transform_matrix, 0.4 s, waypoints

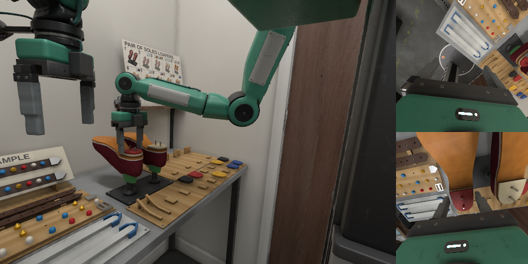R 508 -64 175, 0 0 -100, 1 -100 0, 63. L 340 193 300, 0 0 -100, 50 -86 0, 110. Base. Camera -37 343 353, 55 -82 -18, -83 -56 5
right matrix: 1.000 0.011 -0.001 0.508 0.011 -1.000 0.002 -0.064 -0.001 -0.002 -1.000 0.175; gripper: 0.063
left matrix: 0.864 0.503 -0.002 0.340 0.503 -0.864 -0.002 0.193 -0.003 0.001 -1.000 0.300; gripper: 0.110
base: 0.000 0.000 0.000

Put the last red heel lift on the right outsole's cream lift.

right matrix: 1.000 0.011 0.002 0.498 0.011 -1.000 0.003 -0.100 0.002 -0.003 -1.000 0.221
left matrix: 0.864 0.503 -0.001 0.340 0.503 -0.864 -0.002 0.193 -0.002 0.001 -1.000 0.300
